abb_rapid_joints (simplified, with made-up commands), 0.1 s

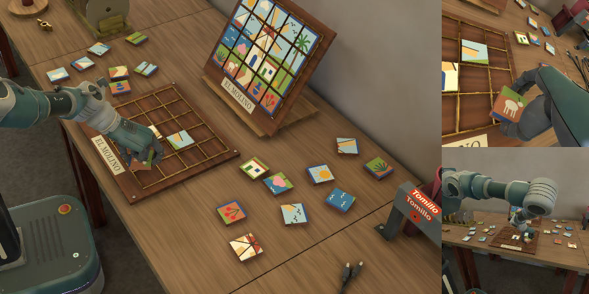R joints 14 88 -62 126 8 -52 101, 363 -356 890, 1 0 -100, 92 -40 1, 53, tips 15 12 124, 24 79 125, 7 79 126, -10 43 56, -22 42 51. Torso joints 807. Base. Camera 203 -1277 1848, 27 65 -71, 93 -37 1
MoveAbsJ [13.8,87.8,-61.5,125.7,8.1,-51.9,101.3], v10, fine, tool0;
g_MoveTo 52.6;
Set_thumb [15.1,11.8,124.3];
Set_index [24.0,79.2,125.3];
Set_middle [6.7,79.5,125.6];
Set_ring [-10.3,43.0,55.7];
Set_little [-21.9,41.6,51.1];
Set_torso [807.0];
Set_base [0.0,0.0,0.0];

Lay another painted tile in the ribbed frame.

MoveAbsJ [13.4,82.9,-62.1,130.7,4.6,-54.0,92.8], v400, fine, tool0;
g_MoveTo 37.7;
Set_thumb [16.0,25.6,122.6];
Set_index [23.5,73.5,124.7];
Set_middle [6.5,72.0,124.3];
Set_ring [-10.1,42.5,55.7];
Set_little [-21.4,41.2,51.4];
